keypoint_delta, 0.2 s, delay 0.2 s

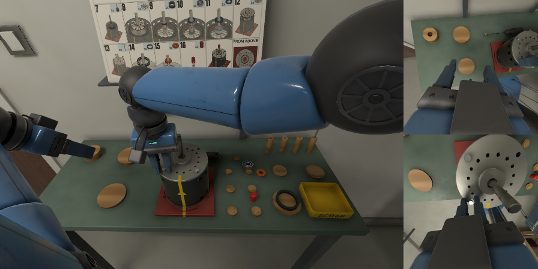R -118 370 322, 0 100 0, 100 0 9, 18. L -321 304 332, 20 82 54, 94 0 -34, 66. Base. Camera 1314, -3 64 77, 100 5 0

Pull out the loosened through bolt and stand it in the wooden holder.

R500500500518501508481501490 B500500500
